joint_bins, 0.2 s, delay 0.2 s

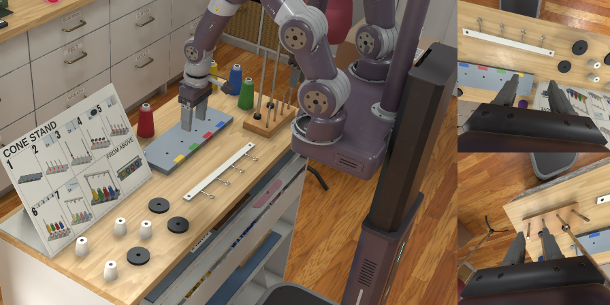R joints 21 17 38 119 28 1 -39, 318 -286 138, 7 -2 -100, 17 99 -1, 36. L joints 3 29 10 117 0 24 -3, 409 207 198, 0 0 -100, 0 100 0, 60. Torso joints 872. Base. Camera -371 1495 1188, 37 -72 -59, -85 -51 9

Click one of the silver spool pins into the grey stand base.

123 131 129 126 131 127 131 99 128 128 128 128 128 128 128 162 128 128 128 128
